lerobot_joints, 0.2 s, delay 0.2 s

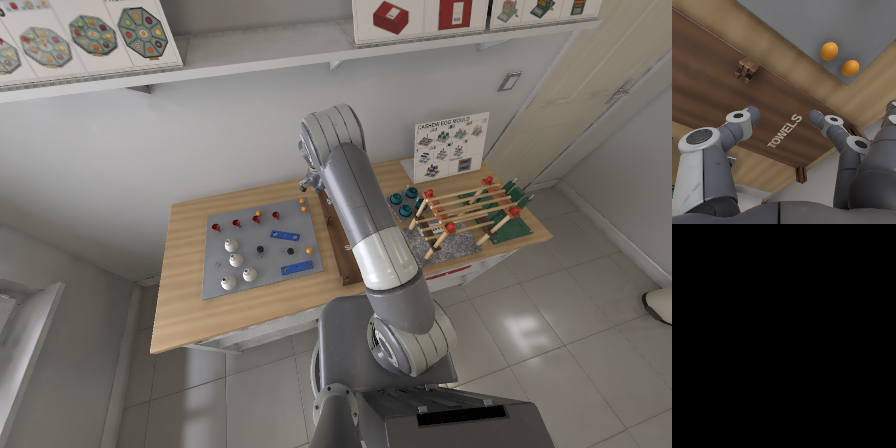R joints -24 52 -12 85 -8 49 -39, 678 154 130, 6 -9 -99, 77 64 -1, 63, tips 0 -44 176, 30 125 157, 0 42 178, -30 125 157. Torso joints 905. Base. Head -5 57. Camera 10 151 921, 54 -4 -84, -8 -100 0
{"j1.pos": -24.4, "j2.pos": 52.1, "j3.pos": -11.7, "j4.pos": 84.7, "j5.pos": -7.7, "j6.pos": 49.2, "j7.pos": -38.9, "grip.pos": 41, "thumb_x.pos": 0.0, "thumb_y.pos": -44.1, "thumb_z.pos": 175.6, "index_x.pos": 30.3, "index_y.pos": 125.0, "index_z.pos": 156.5, "middle_x.pos": 0.0, "middle_y.pos": 42.3, "middle_z.pos": 178.2, "ring_x.pos": -30.3, "ring_y.pos": 124.8, "ring_z.pos": 156.7, "t1.pos": 905.0, "forward.pos": 0.0, "left.pos": 0.0, "turn_left.pos": 0.0, "pan.pos": -4.6, "tilt.pos": 57.1}

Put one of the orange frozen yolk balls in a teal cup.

{"j1.pos": -24.1, "j2.pos": 58.5, "j3.pos": -4.7, "j4.pos": 73.4, "j5.pos": -10.5, "j6.pos": 56.1, "j7.pos": -49.6, "grip.pos": 42, "thumb_x.pos": 0.0, "thumb_y.pos": -44.5, "thumb_z.pos": 175.6, "index_x.pos": 30.3, "index_y.pos": 124.3, "index_z.pos": 157.0, "middle_x.pos": 0.0, "middle_y.pos": 42.6, "middle_z.pos": 178.2, "ring_x.pos": -30.3, "ring_y.pos": 125.2, "ring_z.pos": 156.8, "t1.pos": 905.0, "forward.pos": 0.0, "left.pos": 0.0, "turn_left.pos": 0.0, "pan.pos": -4.6, "tilt.pos": 57.1}
